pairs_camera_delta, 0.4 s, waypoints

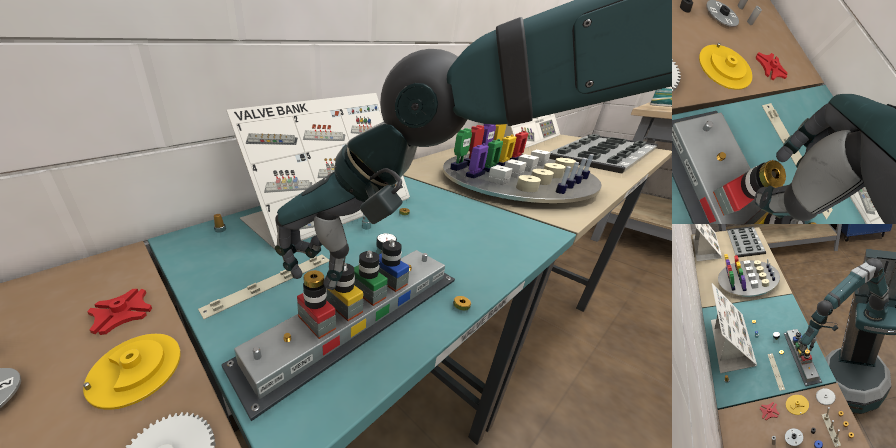R -29 63 395, 2 88 48, -90 -19 39, 19, tips 15 23 125, 15 71 125, 6 43 74. Base. Camera 360, -2 -88 -47

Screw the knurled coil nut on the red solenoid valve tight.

position x=+0 y=+0 z=-1 rotation rx=-0.1 ry=-0.1 rz=+0.0 grip=-8 thumb thumb_x=+0 thumb_y=+6 thumb_z=+0 index index_x=+0 index_y=-5 index_z=+0 middle middle_x=+0 middle_y=+0 middle_z=+0 | base forward=+0 left=+0 turn_left=+0.0
